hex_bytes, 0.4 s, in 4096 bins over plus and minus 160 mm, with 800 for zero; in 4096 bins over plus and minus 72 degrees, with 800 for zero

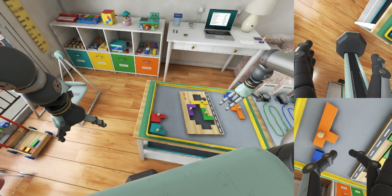R 551 615 446, -6 100 -5, -89 -8 -45, 25, tips 0 -22 145, 23 103 129, 0 21 146, -23 103 129. L -249 439 190, 0 100 0, 97 0 25, 126, tips 0 76 145, 23 -74 147, 0 -74 147, -23 -74 147. Base. Camera 695, 0 79 61, 100 0 0

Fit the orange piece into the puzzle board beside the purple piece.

9B760883781A7FA66CCC5800800800800800800800800800800800800800800800800800800000800800800800800800800800800800800800800800800
